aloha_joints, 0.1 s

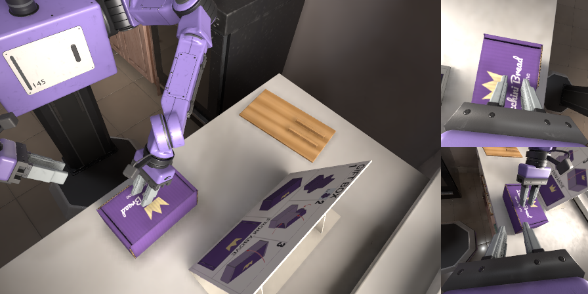R joints 142 77 50 136 98 49 -54, 434 -132 199, 38 64 -67, 90 -9 42, 35. L joints 118 22 56 86 123 57 -59, 551 -2 107, 4 -47 -88, -100 -9 0, 31. Torso joints 641. Base. Camera 900 -102 828, -40 40 -83, 63 77 7
[2.054, 0.382, 0.976, 1.509, 2.155, 0.994, -1.023, 0.33, 2.480, 1.340, 0.867, 2.366, 1.703, 0.858, -0.947, 0.38, 0.641, 0.000, 0.000, 0.000]

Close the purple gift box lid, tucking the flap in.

[2.049, 0.381, 0.973, 1.510, 2.153, 0.989, -1.021, 0.32, 2.479, 1.337, 0.867, 2.364, 1.702, 0.858, -0.947, 0.38, 0.641, 0.000, 0.000, 0.000]
